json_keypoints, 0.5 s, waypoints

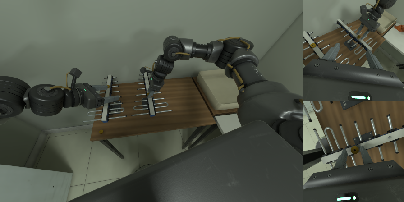R 532 -169 192, 11 32 -94, 94 -34 0, 40. L 488 34 321, 37 -76 -53, -90 -44 0, 80. Base. Head -21 53. Camera 120 -26 685, 57 -21 -80, -35 -94 0
{"right": {"points": [518.7, -207.3, 305.1, 503.9, -159.2, 192.1, 560.4, -179.6, 192.0]}, "left": {"points": [443.1, 125.6, 385.0, 442.9, 12.1, 321.7, 532.9, 56.5, 321.3]}, "base": [0.0, 0.0, 0.000], "head": [-0.358, 0.921]}

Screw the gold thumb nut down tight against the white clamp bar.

{"right": {"points": [534.7, -174.5, 306.4, 505.6, -164.8, 186.6, 565.1, -173.8, 186.5]}, "left": {"points": [442.4, 126.4, 384.9, 442.5, 12.8, 321.5, 532.4, 57.4, 321.2]}, "base": [0.0, 0.0, 0.001]}
